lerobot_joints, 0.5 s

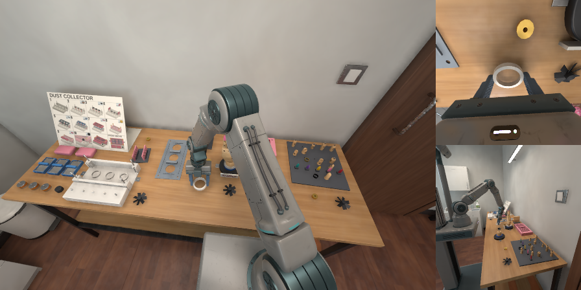R joints -29 51 8 102 3 41 29, 418 289 27, -28 -2 -96, 6 -100 0, 65. Torso joints 555. Base. Camera 1 158 784, 66 7 -75, 10 -99 0
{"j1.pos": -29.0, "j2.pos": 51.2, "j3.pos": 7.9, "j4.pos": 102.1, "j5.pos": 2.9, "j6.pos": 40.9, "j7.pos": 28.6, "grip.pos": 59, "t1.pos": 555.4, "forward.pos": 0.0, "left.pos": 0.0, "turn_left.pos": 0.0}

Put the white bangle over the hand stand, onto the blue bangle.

{"j1.pos": -29.0, "j2.pos": 50.2, "j3.pos": 7.9, "j4.pos": 102.3, "j5.pos": 3.0, "j6.pos": 41.9, "j7.pos": 28.7, "grip.pos": 50, "t1.pos": 555.4, "forward.pos": 0.0, "left.pos": 0.0, "turn_left.pos": 0.0}
